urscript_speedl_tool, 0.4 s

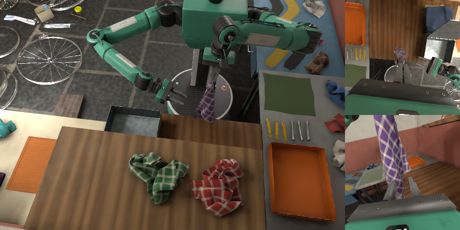R 40 986 603, 90 23 -36, -38 1 -93, 34. L 156 772 573, -6 98 -20, -98 -1 21, 2. Base. Camera 1277, -1 88 47, 100 1 0

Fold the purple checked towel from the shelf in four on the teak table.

speedl(in_tool([0.003, 0.013, 0.097, 0.01, 0.05, 0.00]), a=5) # right
rq_move(176) # right
speedl(in_tool([0.000, 0.000, 0.000, 0.00, 0.00, 0.00]), a=5) # left
rq_move(248) # left
set_base([0.000, 0.000, 0.000])
